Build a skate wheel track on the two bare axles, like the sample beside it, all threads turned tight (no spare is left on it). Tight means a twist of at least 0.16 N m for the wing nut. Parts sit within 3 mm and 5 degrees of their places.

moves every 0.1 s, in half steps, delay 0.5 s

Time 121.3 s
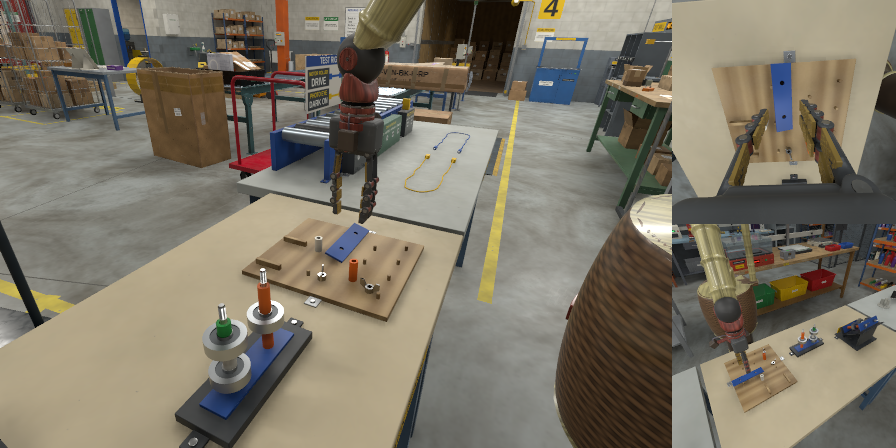C526 R512574421499600500590500456051e568423381

hold
R502496499
hold
hold
hold
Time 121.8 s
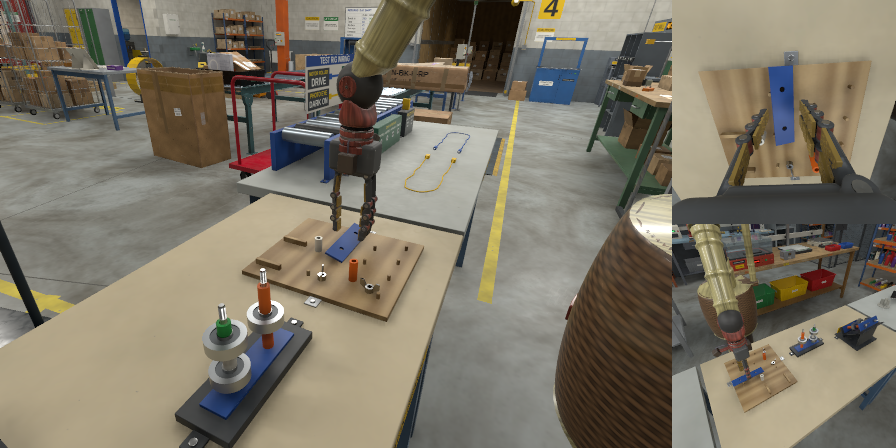C526 R512584421500600500590500456051e564430384

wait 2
R502502501
R500508500
R500520500
R500526500
R502522499
R502512499500500500481
R502504499
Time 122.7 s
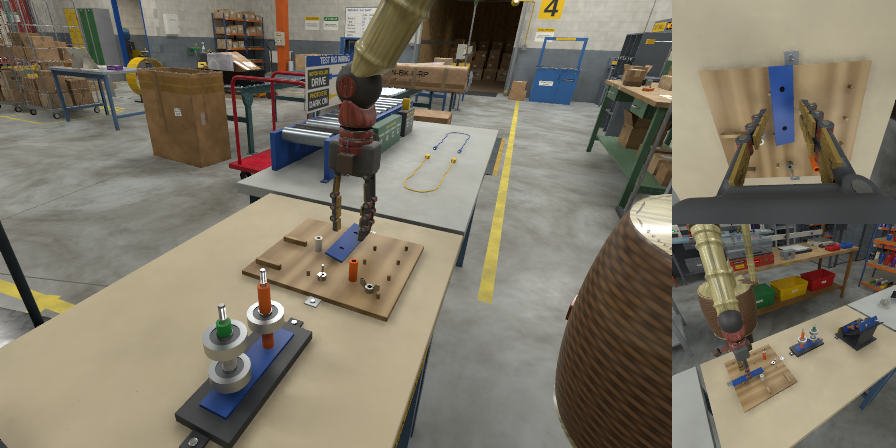C526 R512584421500600500590500456051e564430384

hold
hold
hold
hold
hold
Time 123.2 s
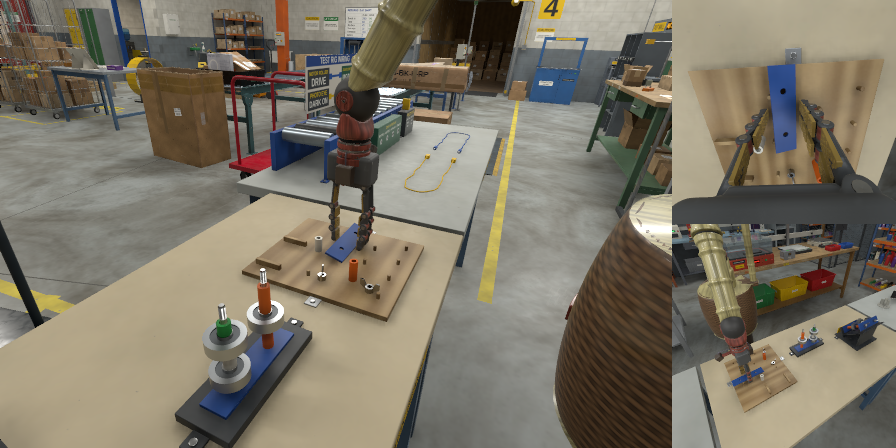C526 R511590421500600500590500456051e562435386

hold
hold
R502488501
R502474501
R502452501
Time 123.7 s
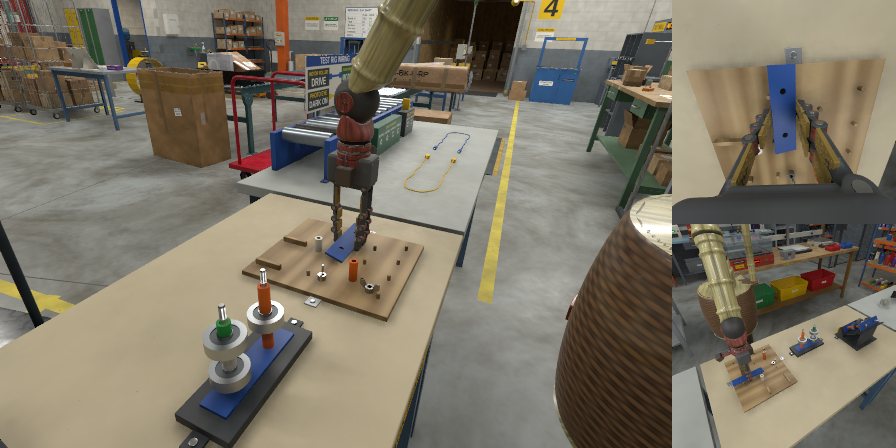C526 R511590421500600500590500456039e562435386

R505434497
R503414490
R497402480
R487408457497498495500
R478424431496498493500
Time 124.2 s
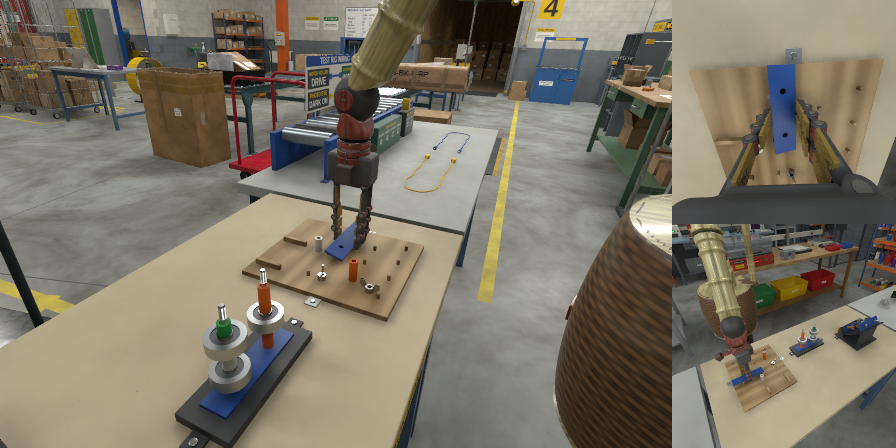C526 R511588421500600500590500456038e562433385

R471440413496500491500
R469444406496500493500
R471448404494500492500
R471448404494500492500
R469448406494500492500
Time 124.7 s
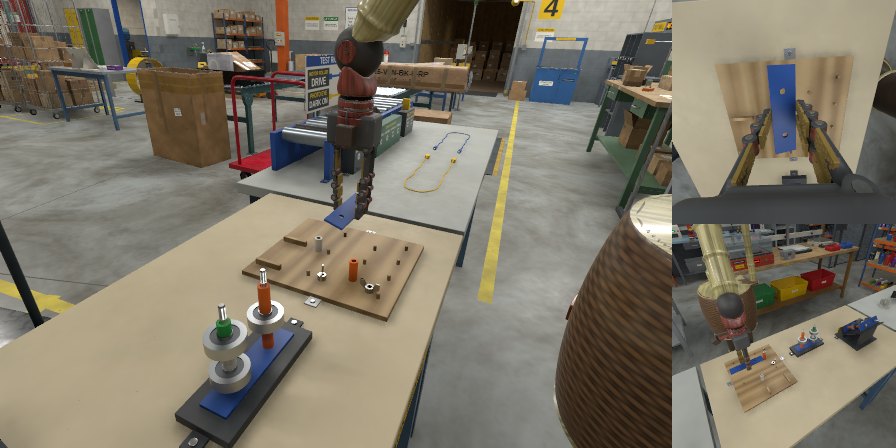C526 R510568417500600500590500456038e569421378

R469450404494500492500
R468456401494500492500
R466464399494500492500
R467476397494500492500
R468482395496500493500
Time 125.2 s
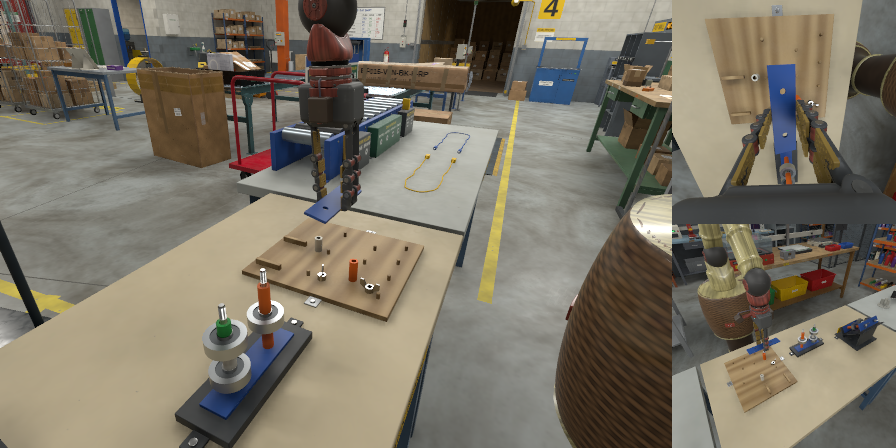C526 R501553392509600497590491456038e568413362

R468490395496500493500
R466494395494500492500
R467498397493500494500
R468498401495500495500
R476508418495500495500
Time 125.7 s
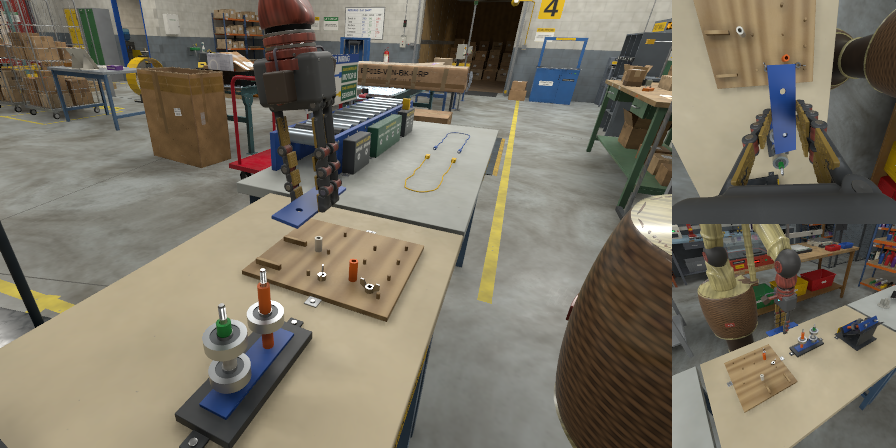C526 R493545369515599494589484457038e565412353

R483518441
R492524471496500499500
R499520489
R504512501
hold
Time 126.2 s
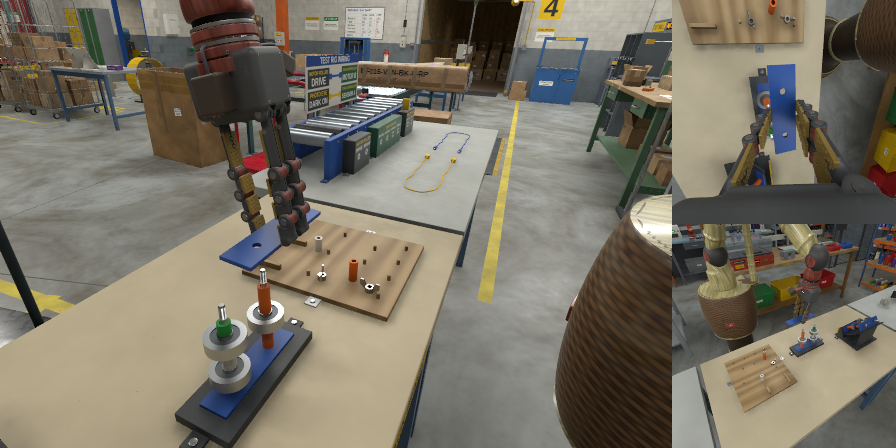C526 R484544343522597491587477458038e557417343

hold
R502496499
hold
hold
hold
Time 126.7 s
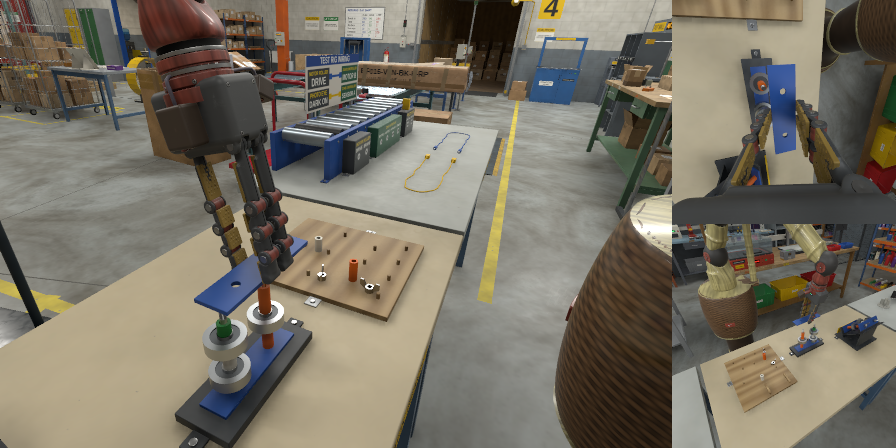C526 R481550335524597489587474458038e552421340

hold
hold
R490504507
R477512514
R472520517498500499500
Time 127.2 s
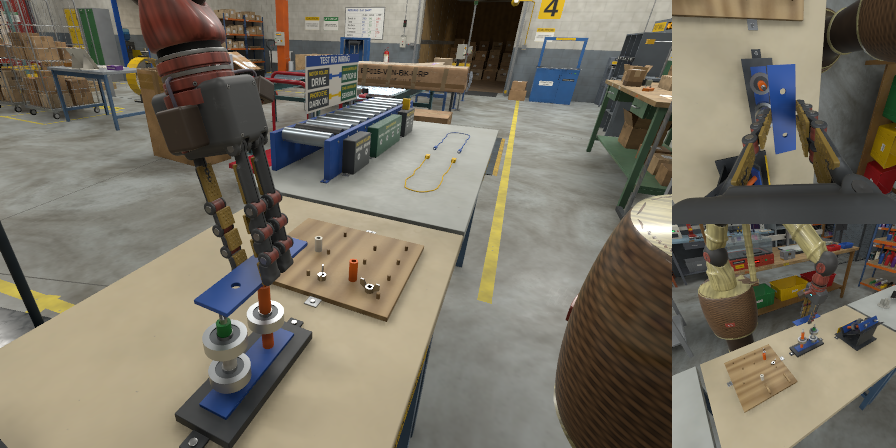C526 R481550335524597489587474458038e552422340

R479520515
R491516508
R502510501
R505504497
R505504497
R503504497
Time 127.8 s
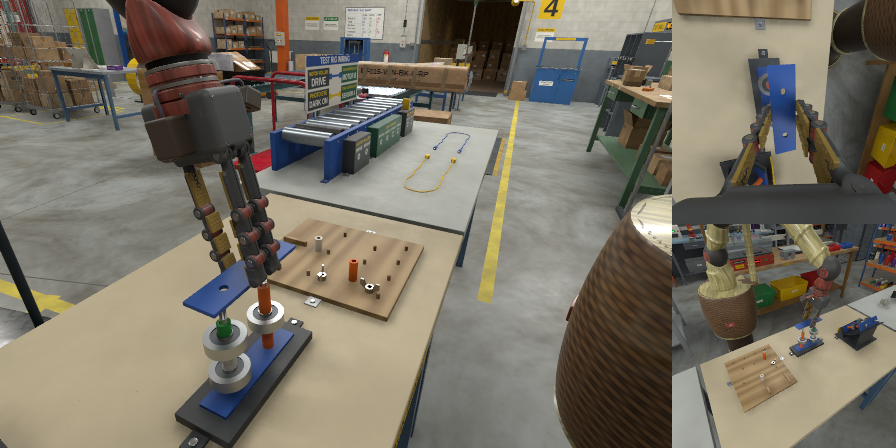C526 R477553337524596488587473458038e548426341

R503508497
R502506499
R504506501
hold
hold
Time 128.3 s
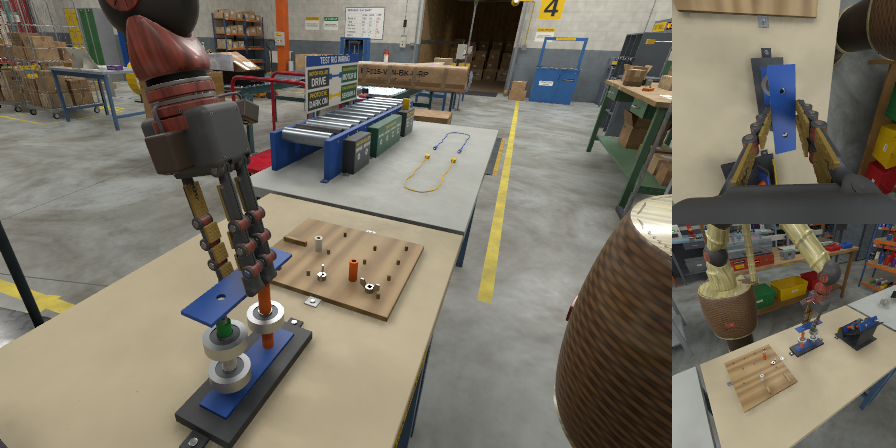C526 R476556338524596489587474458038e546428342

hold
hold
R502506499
R502518501
R502520501
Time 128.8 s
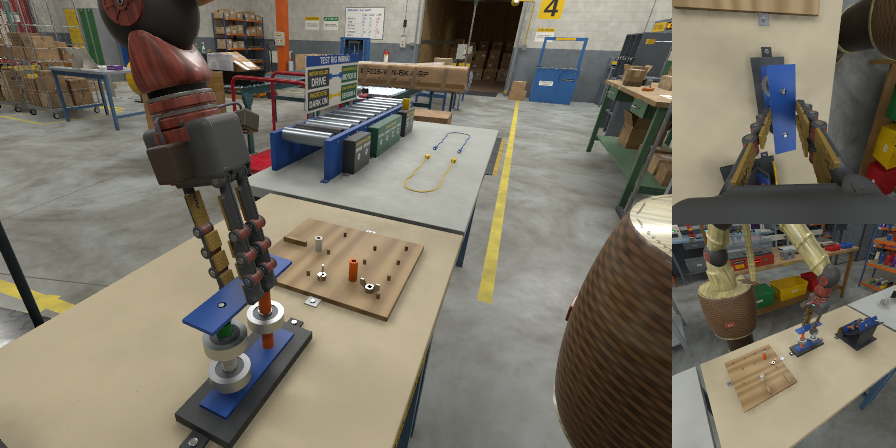C526 R476559338524596488587473458038e545429341

R502514501
hold
hold
hold
hold
R504498499500500500512
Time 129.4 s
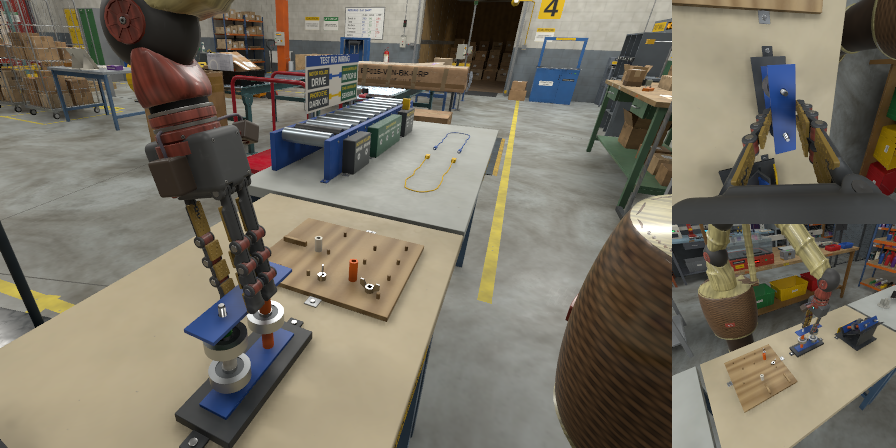C526 R476562338524596488587473459038e544431342

hold
hold
hold
hold
hold
hold
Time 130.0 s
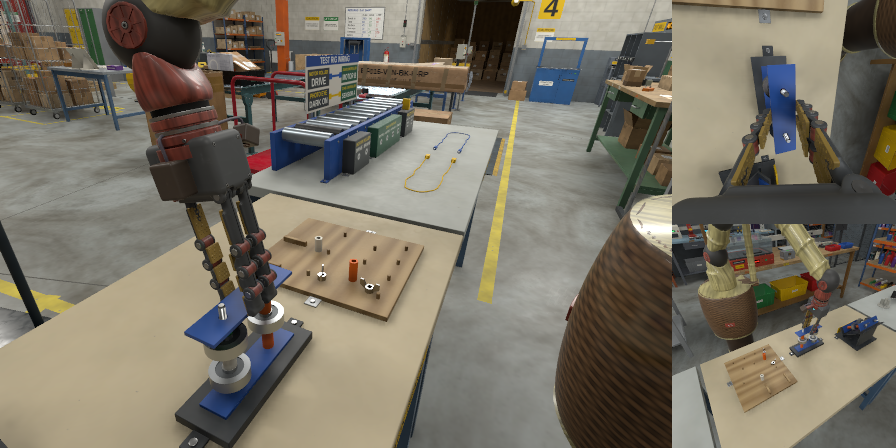C526 R476563338524596488587473458038e544432342

hold
R499486502
R497474503
R496454505501500502500
R500440506501498502476
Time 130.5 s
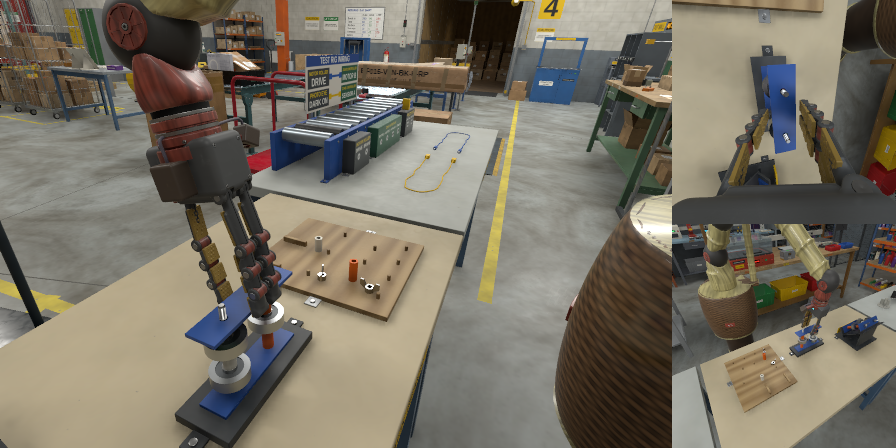C526 R476563337524596488587473458051e544432341

R514438516502490507500
R535450531504478507500
R561470549504462509500
R576488563504450509500
R584506572503444511500
R581516573503444511500
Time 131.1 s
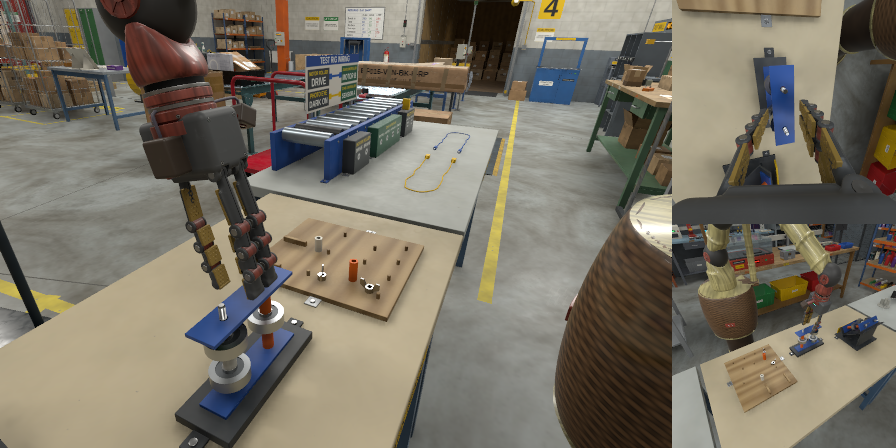C526 R475556338523597489587475459051e546428342

R580526571501442511500
R576536569501442511500
R573546566499444510500
R571550566499444510500
R569552565497444510500
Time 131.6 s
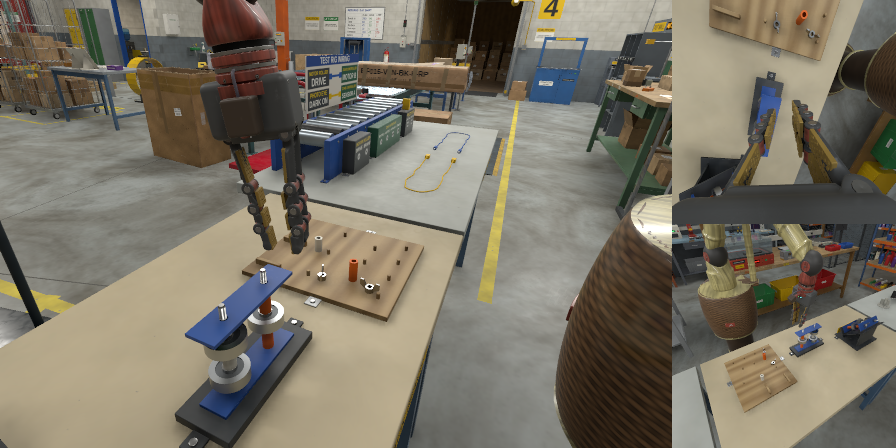C526 R489550351516599498598484490027e560415344

R567552563497446510500
R554552551498458508500
R538554534499470504500
R520556518499484502500
R509556507500492500500
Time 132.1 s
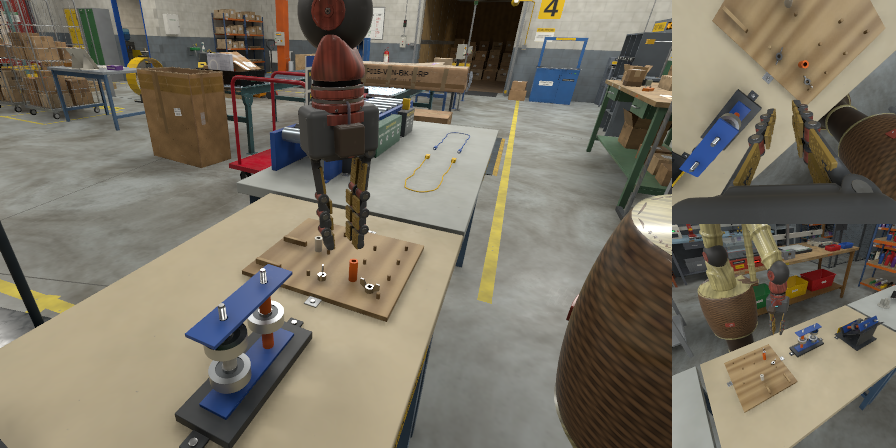C526 R507560369506600502592494539027e570411351

R504544501
R504528499
R504512499
hold
hold
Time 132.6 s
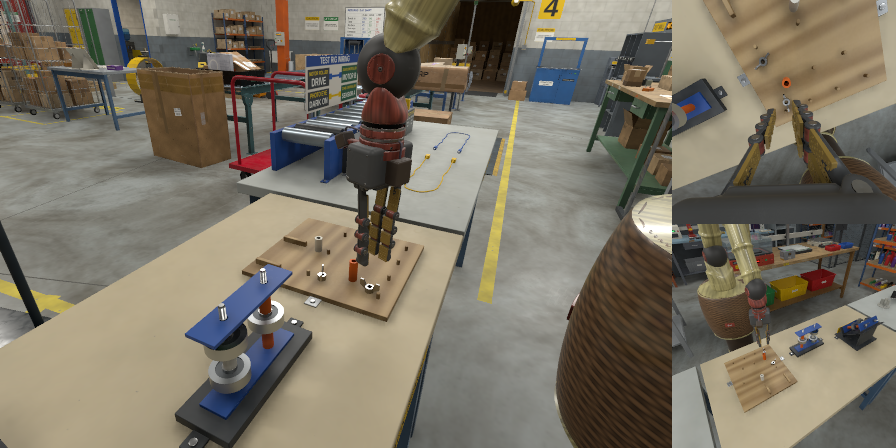C526 R519575380500600500574500567027e570416360

hold
R502496501
hold
hold
hold
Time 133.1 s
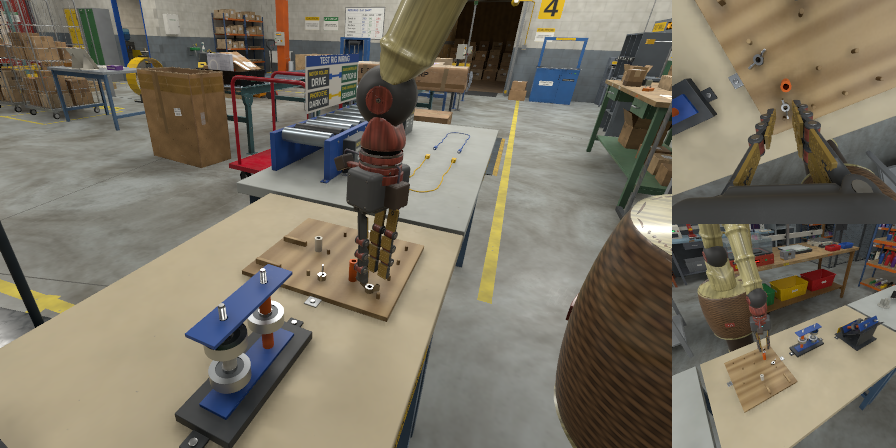C526 R519582380500600500574500568027e566421362

hold
R503502503500502500500
R503512503500506500500
R503524503
R503532503499504502500
R504526501
R504516501500502500482
R502506499502500501500
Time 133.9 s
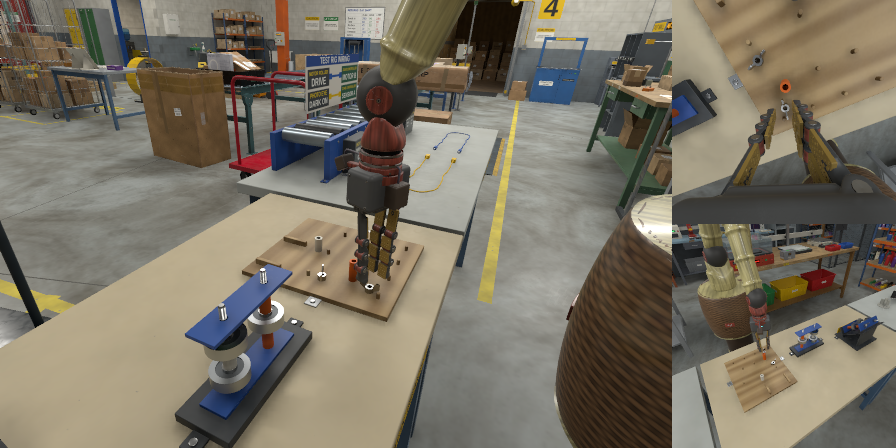C526 R519583380500600500574500567027e566421362

hold
hold
hold
hold
hold
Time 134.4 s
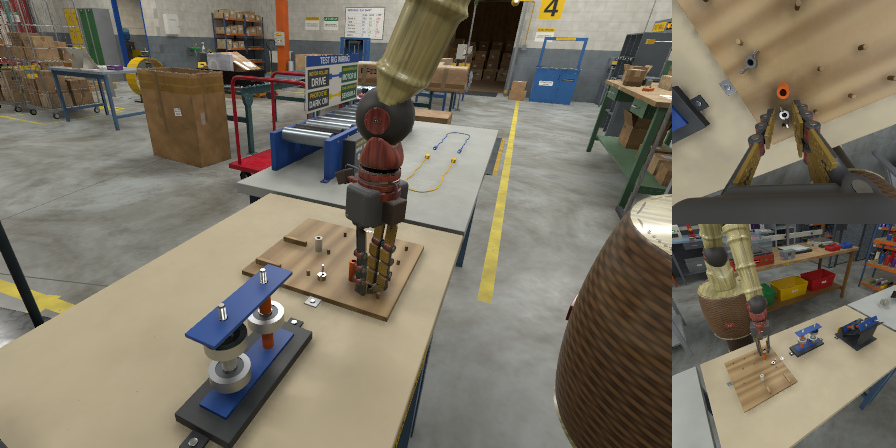C526 R519590381500600500576500565027e562426364

hold
R504498501500500500495
hold
hold
hold
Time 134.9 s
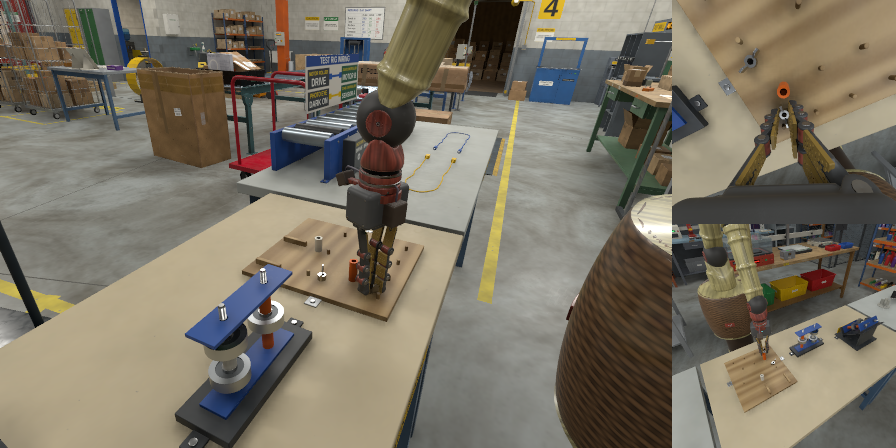C526 R519590381500600501576500565014e562426364

R502488499
R502474499
R502452501
R502434499
R497412495500504500500
R489400487498512499500
R471404471498530499500
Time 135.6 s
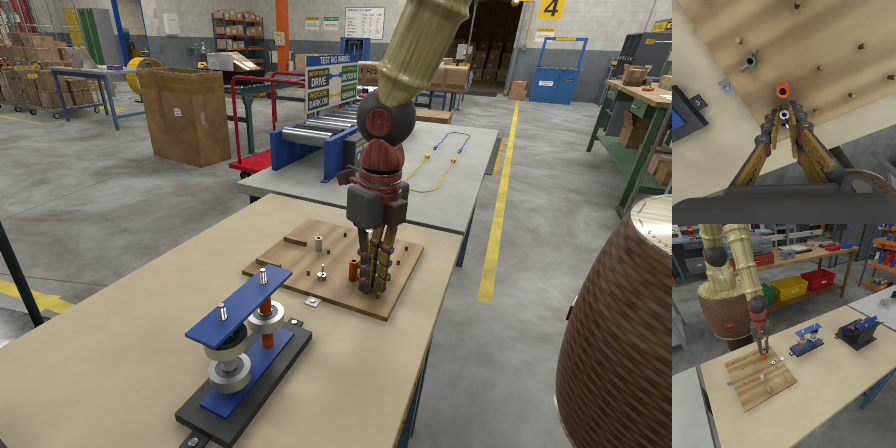C526 R519589381500600501576500565013e563425364

R451416455498546499500
R436430440498556499500
R431434437498560499500
R431438435498564499500
R431440435498564501500
